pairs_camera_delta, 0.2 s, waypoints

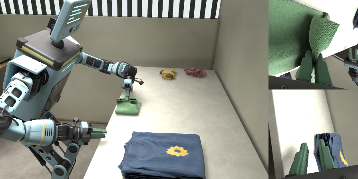R -156 225 1172, 90 10 43, 30 -85 -43, 20. L -46 66 1489, -10 92 -37, -9 -38 -92, 7. Base. Camera 1540, 0 -91 -41

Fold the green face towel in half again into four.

R: position x=+0 y=+0 z=+0 | L: position x=+1 y=+2 z=+10 rotation rx=-2.5 ry=-0.1 rz=+0.3 grip=-3 | base forward=+0 left=+0 turn_left=+0.0
